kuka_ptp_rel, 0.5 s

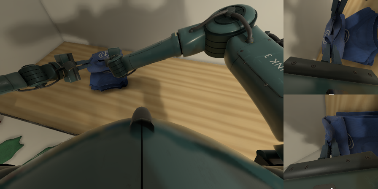R joints 96 -4 -116 85 -153 59 18, 571 141 138, 84 29 -46, -46 -9 -88, 7. L joints 64 78 -83 116 -152 11 -20, 528 261 143, 80 -47 -37, -47 -10 -88, 6. Torso joints 342. Base. Head 0 54. Camera 102 0 479, 58 0 -81, 0 -100 0

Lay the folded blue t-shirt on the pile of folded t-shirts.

R: PTP_REL {A1 -2.29, A2 -0.08, A3 -1.63, A4 3.28, A5 -4.07, A6 3.75, A7 3.77}
R: GRIP(5.1)
L: PTP_REL {A1 -27.10, A2 -0.57, A3 23.55, A4 2.39, A5 -10.07, A6 0.68, A7 3.59}
L: GRIP(6.8)
